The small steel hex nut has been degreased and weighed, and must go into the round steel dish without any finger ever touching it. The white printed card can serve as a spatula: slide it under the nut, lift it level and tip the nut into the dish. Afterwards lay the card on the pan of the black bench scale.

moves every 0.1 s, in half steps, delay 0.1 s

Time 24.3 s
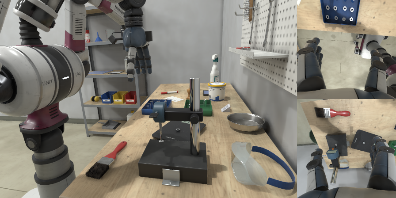C516 R485519414500600500526500597126t500425645i523574647m500574647r477574647e419444373 L473526525500600500474500403126t500576645i523426647m500426647r477426647e426438468

hold
L501500503
L501502513506500502500
L503506531512498503500e513502505
L505510552520498504500e521502513
L507512574528500505500e529504518
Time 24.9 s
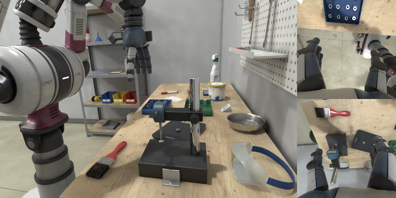C516 R485520414500600500526500597126t500425645i523574647m500574647r477574647e418444373 L474527529499600506475506403126t500576645i523426647m500426647r477426647e428438470

L510512594536502508500e539508522
L516510612543502506500e548512526
L524506628550506505500e556516527
L531500639554512504500e562522529
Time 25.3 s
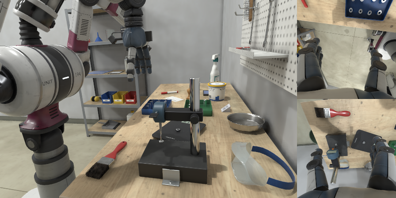C516 R485519414500600500526500597126t500425645i523574647m500574647r477574647e418444373 L476529551494595532473530408126t500576645i523426647m500426647r477426647e438440476

L544494644555518503500e567528533
L557490643556526501500e570534536
L573488635555536498500e571538537
L587490621552544495500e571544537
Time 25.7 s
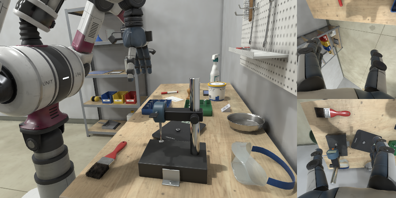C516 R485520414500600500526500597126t500425645i523574647m500574647r477574647e418444373 L484528578498579562462557427126t500576645i523426647m500426647r477426647e449445483

L600498600543552494500e571552537
L610512574531560493500e570558536
L614526548519566497500e567564537
L610544522508570501500e563568536
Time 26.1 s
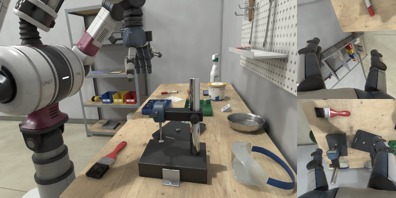C516 R485520414500600500526500597126t500425645i523574647m500574647r477574647e418444373 L506527601527557578445575464126t500576645i523426647m500426647r477426647e462454493

L601558501500572506500e561574537
L589568486492574514500e559582536
L579572475488576525500e555590539
L568570471492576538500e550596542
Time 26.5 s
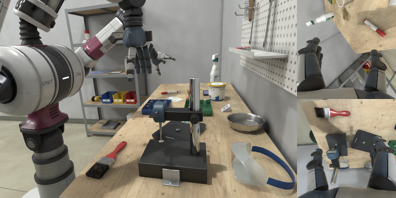C516 R485520414500600500526500597126t500425645i523574647m500574647r477574647e418444373 L530540601561561551429570501126t500576645i523426647m500426647r477426647e478474503

L557562471499576545500e542596540
L545556473506572545500e533592535
L533554472507566546500e522584530
L518556471507560548500e516578530
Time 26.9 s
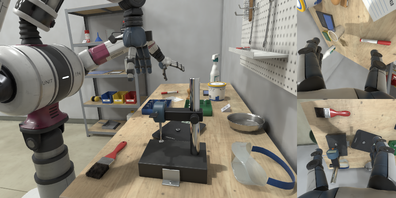C516 R485519414500600500526500597126t500425645i523574647m500574647r477574647e418444373 L541552595558579522421548537126t500576645i523426647m500426647r477426647e484489509

L503556471505552547500e510568528
L489558474503546546500e507566526
L481552477502540544500e503558525
L475548481501532541500e500550522
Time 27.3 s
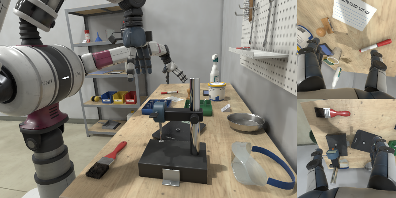C516 R485520414500600500526500597126t500425645i523574647m500574647r477574647e418444373 L541565589532594507430519569126t500576645i523426647m500426647r477426647e487504514

L474540483500526537500e499542519
L475532488499520530500e498534516
L480524492499516523500
L485516494500510517500
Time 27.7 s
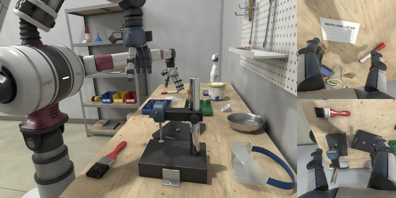C516 R485520414500600500526500597126t500425645i523574647m500574647r477574647e418444373 L535573585506600503443501582126t500576645i523426647m500426647r477426647e486514518

L491508496501506509500
hold
hold
hold
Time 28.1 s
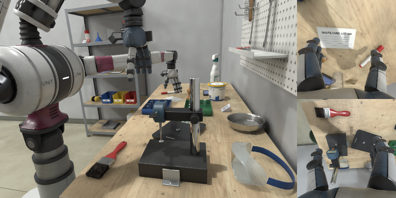C516 R485519414500600500526500597126t500425645i523574647m500574647r477574647e418444373 L533576584498600503448496585126t500576645i523426647m500426647r477426647e486516519

L494524498
L491544494
L490554492497500501500
L490552492
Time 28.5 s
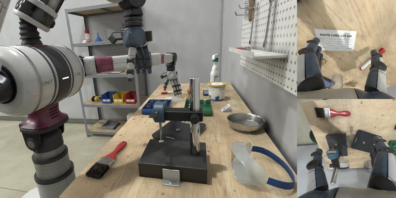C516 R485520414500600500526500597126t500425645i523574647m500574647r477574647e419444373 L532580584498600503447496585126t500576645i523426647m500426647r477426647e487518517

L493542495
L496530499
L487516499500494500500
L472512500502486501500
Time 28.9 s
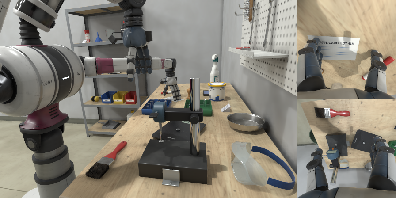C516 R485519414500600500526500597126t500425645i523574647m500574647r477574647e418444373 L531589583498600502447497585126t500576645i523426646m500425646r477425646e487523517

L458510498503478503500
L444508499503474503500m500504502r500504502
L437506501503472503500i500504502r500505502
L435506500502472505500i500505502m500506502r500506502
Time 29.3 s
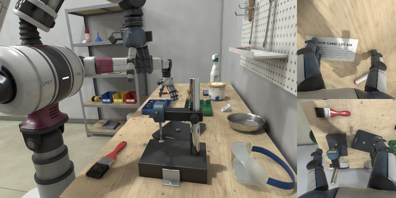C516 R485520413500600500526500597126t500425645i523574647m500574647r477574647e419444373 L523590582499600501435499576126t500576645i523422645m500422645r477422645e488522511

L438506499502470505500i500506503m500507503r500507503
L438506499502470505500i500507503r500507503
L438506499504472506500m500507503r500507503
L435506500504472506500i500507503r500507503
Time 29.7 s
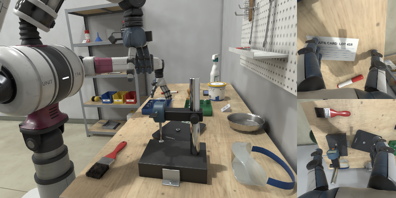C516 R485520413500600500526500597126t500425645i523574647m500574647r477574647e419444373 L510589582500600500420500561126t500576645i523424646m500424646r477424646e489521506

L435506500502470505500m500507502
L438508499501470507500i500507502m500507502r500507502
L438508499501470507500i500507502m500507502r500507502
L438508499501472507500e501514492
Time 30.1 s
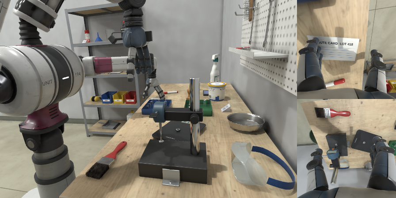C516 R485520413500600500526500597126t500425645i523574647m500574647r477574647e419444373 L497589581500600500409499542126t500576645i523425646m500426646r477425646e490520503

L448508501501478507500
L463508500501484507500
L480508501501490507500
hold
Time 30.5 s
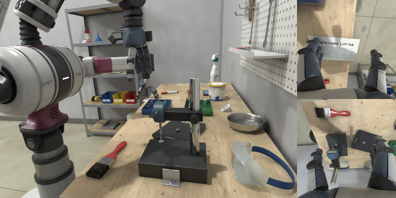C516 R485520413500600500526500597126t500425645i523574647m500574647r477574647e418445373 L487589581500600500403500526126t500576645i523426646m500427646r477426646e490520502

Lm500505503
hold
L495508502
L485508505m500505502r500505502
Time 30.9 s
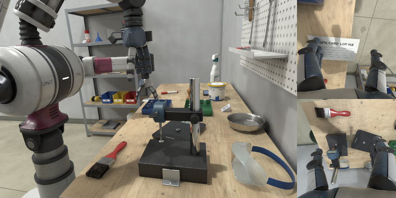C516 R485519413500600500526500597126t500425645i523574647m500574647r477574647e418445373 L487589581499600500403499525126t500576645i523427647m500426647r477427647e490520502

L475504507
L478486506i500505502
L490470504r500504502
L500474500i500499500m500501500r500499500
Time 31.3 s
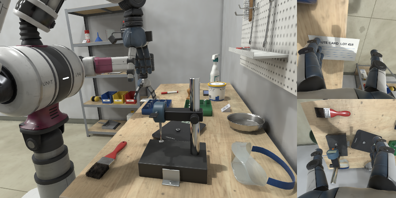C516 R485520414500600500526500597126t500425645i523574647m500574647r477574647e419445373 L483588582498600500403498525126t500576645i523429648m500428648r477429648e490519503

Li500496499m500497498r500496499
L500498500m500496498
Li500497499r500497499
R500502500t500504500i500496500m500496500r500496500 Lt500496500i500503499m500502499r500502499
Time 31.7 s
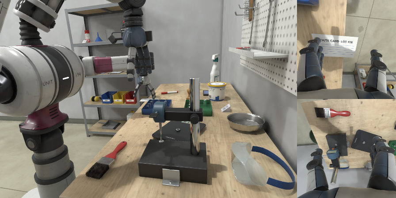C516 R485519414500600500526500597126t500425645i523574647m500574647r477574647e418445373 L483585582497600501403497525126t500576645i523428647m500428647r477428648e490518503

R499508497499506502500t500512500i500488500m500488500r500488500 L491498501498500495500t500488500i500511499m500511500r500511499
R498514495501514503500 L481496505496500488500m500511500
R495520491503522503500t500510499i500490499m500490499r500490499 L470494510495498481500t500490499i500510499m500511499r500510499
R494526487502526505500t500507499i500490499m500490499r500490499 L464492509493498476500t500492500i500511500m500510500r500511500
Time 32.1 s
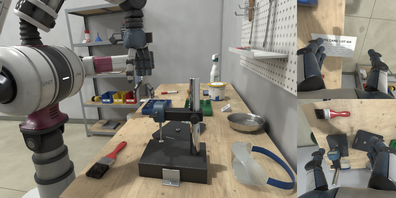C516 R485522413499600501532500595109t500435646i523562647m500562647r477562647e419445373 L481584583503600499403503525109t500565645i523438647m500438647r477438647e489515506

R494528487501528507500t500506500i500489500m500489500r500489500 L460490510493498474500t500494500i500512500m500511500r500512500
R494530489501530507500t500506500i500489500m500489500r500489500 L459490512493498474500t500494500i500512500m500512500r500512500
R494530489502530505500t500507500i500494500m500494500r500494500 L459490512491498473500t500493500i500512500m500511500r500512500
R494530487500530504500t500508500i500496500m500496500r500496500 L460492510491498475500t500492499i500512500m500511500r500512500
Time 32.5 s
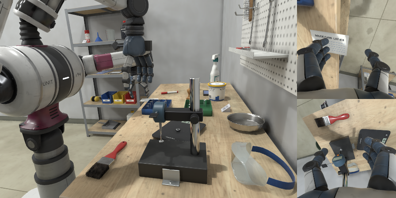C516 R483528410494600503552501585090t500442645i523550647m500550647r477550647e420445373 L473582585522597494405523523089t500558646i523451647m500451647r477451647e486508517

R494530487500530504500t500508499i500498500m500498500r500498500 L462494509493498475500t500491499i500512500m500512500r500512500
R494530487502530505500t500503500i500495500m500495500r500495500 L466496510493498474500t500491500i500512500m500512500r500512500
R493530486502530505500i500499500m500499500r500499500 L471498508493498474500t500490500i500512500m500512500r500512500
R493530486502530505500t500502500i500498500m500498500r500498500 L478502506493500474500t500489500i500512500m500512500r500512500
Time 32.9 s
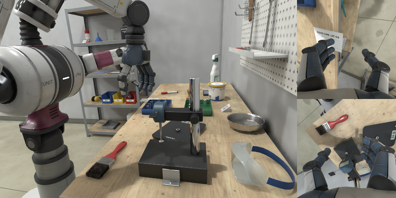C516 R482533408492600505568502574081t500449645i523547646m500547646r477547646e420446373 L466581586538592489411540520069t500550645i523463647m500463647r477463647e482504527

R494530487501530507500t500512500i500495500m500495500r500495500 L484508507493502474500t500490500i500512500m500512500r500512500
R494530489501530507500t500503500i500501500m500501500r500501500 L491512507493502474500t500489500i500505500m500506500r500505500
R490532487500530504500 L496512505493502474500t500488500i500505500m500506500r500505500
R484532485501530503500 L497514503493502474500t500488500r500503500e460492553
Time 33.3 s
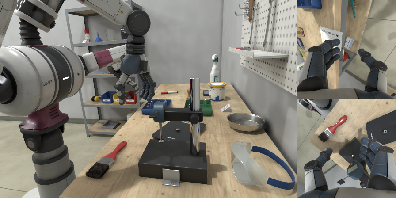C516 R481540405489599509582505557072t500454645i523544646m500544646r477544646e421446373 L463582588556582485420558518046t500539645i523476647m500476647r477476647e475503539

R478532485502530501500 L497514503494502472500t500488500e454486555
R472534484500530500500 L497514503496502473500t500497499i500503499m500503499r500503499e453496552
R468536483498530499500 L499514502495502474500t500490497i500506498m500506498r500506498e457508548
R464538483498530499500 L501514503493504474500t500498500i500501500m500501500r500501500e456514547
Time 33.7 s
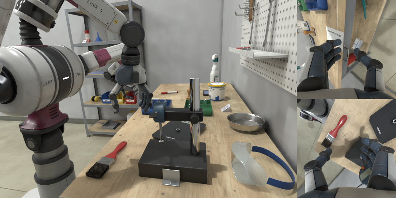C516 R476547402490599512593505537077t500452645i523547646m500547646r477547646e420445373 L462584588571568481434573517030t500527645i523479646m500479647r477479647e466501550

R462538483497530497500 L501514503493502474500t500491498i500503499m500503499r500503499e449506547
R462538483497530497500 L504514500493500474500t500499501i500497501m500497501r500497501e445502545
R464538483499530497500 L507514499493500474500t500497500i500500501m500499500r500500501
R464538483499530497500 L508514497493500474500t500501501i500497501m500497501r500497501
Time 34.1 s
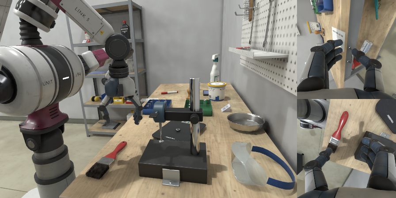C516 R467556398495599512599504512077t500452645i523547646m500547646r477547646e416443375 L464587588583550476452587513022t500521644i523481646m500481646r477481646e453504562

R461538484496530499500 L508514497493500474500t500501501
R461536484496530499500 L510514497493500474500
R464536483497530497500 L510514497493500474500
R464538483499530497500 L510512497491500473500
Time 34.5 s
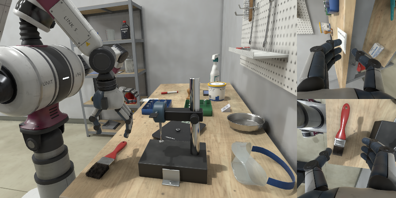C516 R459564395499599511599502489077t500452645i523547646m500547646r477547646e414442378 L466590588591531474470595509025t500523645i523479647m500479647r477479647e444510568

R464538483498530499500 L510512497491500475500
R465534486498528499500 L510512497493500475500
R472528489498522499500 L507510499495500481500
R480520490498516499500 L505508498496500488500
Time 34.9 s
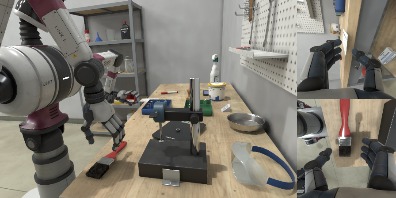C516 R453571392502599510596501470077t500452645i523547646m500547646r477547646e415443379 L468592587595514472487599504026t500523645i523479647m500479647r477479647e437515572

R490510494 L503504499499500493500
hold
hold
hold
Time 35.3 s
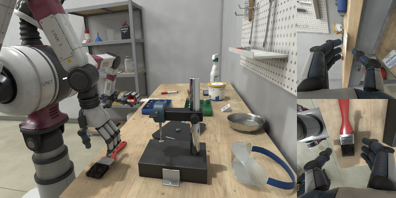C516 R450574390503600509593500464077t500452645i523547646m500547646r477547646e416443379 L469593587596507472494600502026t500523645i523479647m500479647r477479647e433518573

R500512500 L508500497
R500524500 L517500494
R502536501 L525500493
R502542501501502498500 L526500493500498500500
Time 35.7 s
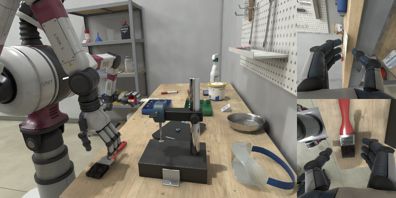C516 R450577390503600509593500464077t500452645i523547646m500547646r477547646e419445379 L471593586596507472493600502026t500523645i523479647m500479647r477479647e434517573

R500546500 L527500491
R500544500 L527500491
R502536501 L522500494
R500524500 L517502496
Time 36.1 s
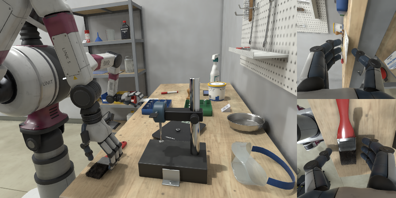C516 R450587390504599509593500463077t500452645i523547646m500547646r477547646e428451378 L477593585596507473493600502026t500523645i523479647m500479647r477479647e436516572

R500512500 L508500497
R500504500
L500500500
hold
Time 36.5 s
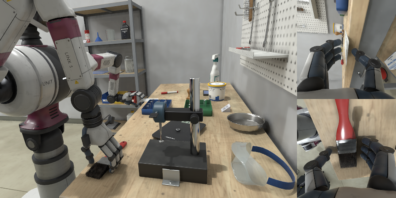C516 R450589390504600509593499463077t500452645i523547646m500547646r477547646e431454378 L478593584596507473493600502026t500523645i523479647m500479647r477479647e436516572

Rt500504500i500496500m500496500r500495501 Lt500495500i500504500m500504500r500504500
Ri500495500m500495500 Li500505500m500505500r500505500
Ri500495500m500495500r500494500 Lt500495500i500505500m500505500r500505500
Rt500503500i500495500m500495500r500495500 Lt500495500i500505500m500505500r500505500
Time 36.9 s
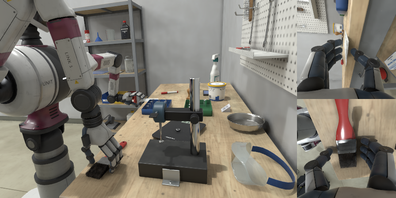C516 R450589390505600509593499463071t500454645i523543646m500543646r477546646e431454378 L478593584596507473493600502019t500519645i523482647m500483647r477482647e436516572

Rt500504500i500495500m500495500r500495500 Lt500495500i500505500m500505500r500505500
Ri500495500m500495500r500494500 Lt500495500i500505500m500505500r500505500
Rt500504499i500495500m500495500 Lt500495500i500505500m500506500r500505500
Rt500505499i500495500m500495500 Lt500495500i500505500m500506500r500505500
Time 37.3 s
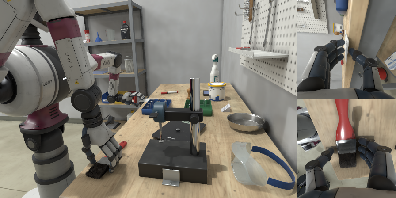C516 R450589390505600509593499463063t500457645i523538646m500538646r477544646e431454378 L478593584596507473493600502008t500514645i523488647m500488647r477488647e436516572

Rt500505500i500495500m500495500 Lt500495500i500505500m500506500r500505500
Rt500505500i500495500m500495500r500495500 Lt500495500i500505500m500505500r500506500
Rt500505500i500495500m500495500 Lt500499500i500502500m500501500r500502500
Rt500505500i500495500m500495500r500494501 Lt500491495i500504498m500506497r500504498
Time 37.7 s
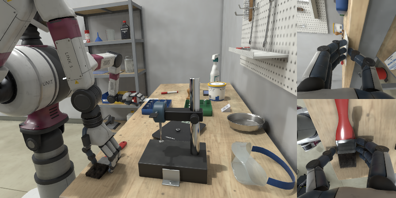C516 R450589390505600509593499463052t500463645i523533647m500533647r477543646e431454378 L478593584596507473493600502000t500510646i523492647m500493648r477493647e436516572

Rt500505500i500495500m500495500 Lt500481489i500509495m500510494r500508495
Rt500499500i500499500m500499500 Lt500475485i500512494m500514493r500512494
Rt500504499i500498499m500498499r500497500 Lr500512494
Rt500515496i500493498m500492498r500492499
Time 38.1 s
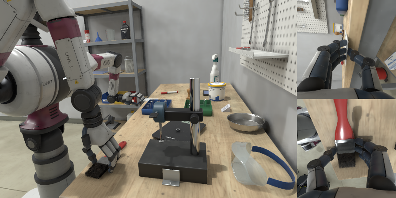C516 R451589390505600509593499463049t500464645i523530647m500530647r477542647e431454378 L478593584596507473493600502000t500508644i523494646m500494646r477494646e436516572

Rt500526493i500487497m500487497r500487499
Rt500527492i500486497m500485497r500485499
Rt500527492i500483496m500482496
Ri500481496m500480495r500495500
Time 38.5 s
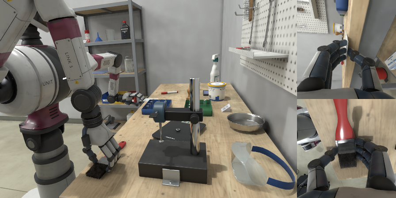C516 R450589390504600509593499463045t500468644i523530647m500531647r477532646e431454378 L478593584596507473494600502000t500508644i523494646m500494646r477494646e436516572

Ri500481495
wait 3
Re503502493
Re505502487
Re504502484
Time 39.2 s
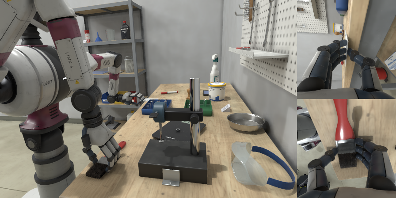C516 R450589390504600509593499463045t500468644i523530647m500531647r477532646e431454377 L478593584596507473494600502000t500508644i523494646m500494646r477494646e436516572

Re504504484
Re502504484
Re503504482
Re504504480
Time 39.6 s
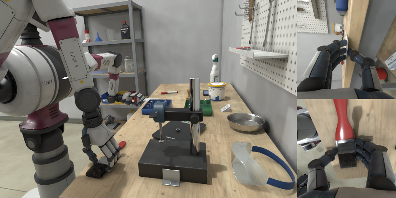C516 R450589390504600509593499463045t500468644i523530647m500531647r477532646e431454375 L478593584596507473494600502000t500508644i523494646m500494646r477494646e436516572

Re504504478
Re504506474
Re504508469
Re505508461
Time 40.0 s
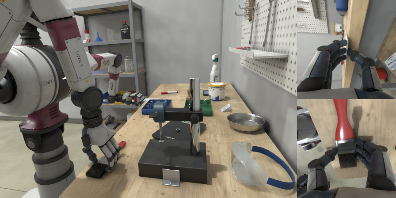C516 R450589390504600509593499463045t500468644i523530647m500531647r477532646e432455370 L478593584596507473494600502000t500508644i523494646m500494646r477494646e436516572

Re507512451
Re509520435
Re508530415
R500492500e499528411 L503486499
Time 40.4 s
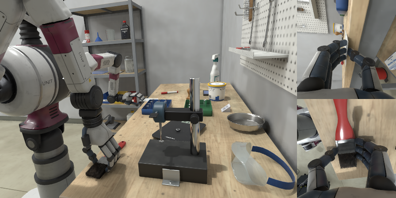C516 R450589391504600509593499463045t500468644i523530647m500531647r477532646e433458357 L478593584596507473494600502000t500508644i523494646m500494646r477494646e436516572

R501476498e483512429 L505460498500498500500
R502458501500500500500e469494449 L508430497498496499500e545446475
R505444504e461486457 L508402497499494497500t500478487i500512494m500514493e536422474
R511438511498500499500e464484466 L512390485500496496500e519404473
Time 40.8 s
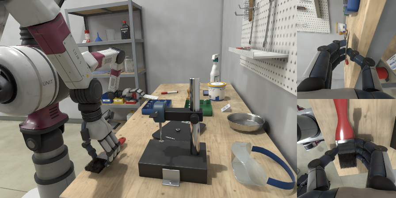C516 R451583391504600509593499463045t500468644i523530647m500531647r477532646e430459347 L479582584597507475493600501000t500508644i523494646m500494646r477494646e442509569

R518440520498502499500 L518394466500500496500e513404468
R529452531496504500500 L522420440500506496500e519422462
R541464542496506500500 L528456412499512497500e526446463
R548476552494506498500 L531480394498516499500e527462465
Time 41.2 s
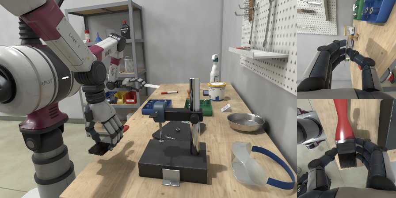C516 R457570397505600506592498460045t500468644i523530647m500531647r477532646e425456345 L484562571596505473495600501000t500508644i523494646m500494646r477494646e448487560

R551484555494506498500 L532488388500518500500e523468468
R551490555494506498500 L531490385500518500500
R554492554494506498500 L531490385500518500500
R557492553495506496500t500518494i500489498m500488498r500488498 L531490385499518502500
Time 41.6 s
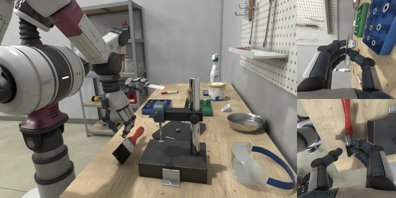C516 R466568407506600501590495457013t500486640i523516643m500516643r477530646e430456355 L490560550593505464496600502000t500508644i523494646m500494646r477494646e452482554

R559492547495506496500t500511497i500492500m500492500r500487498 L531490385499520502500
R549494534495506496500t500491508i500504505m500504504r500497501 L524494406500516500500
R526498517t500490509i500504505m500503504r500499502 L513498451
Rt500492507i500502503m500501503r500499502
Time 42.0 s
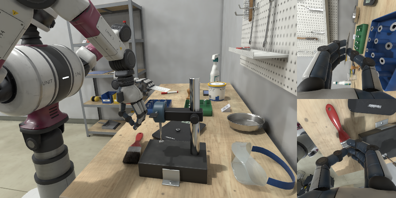C516 R477566416508600497588492453002t500492640i523511645m500512645r477521645e436459366 L495558529589505454495600502000t500508644i523494646m500494646r477494646e456477547

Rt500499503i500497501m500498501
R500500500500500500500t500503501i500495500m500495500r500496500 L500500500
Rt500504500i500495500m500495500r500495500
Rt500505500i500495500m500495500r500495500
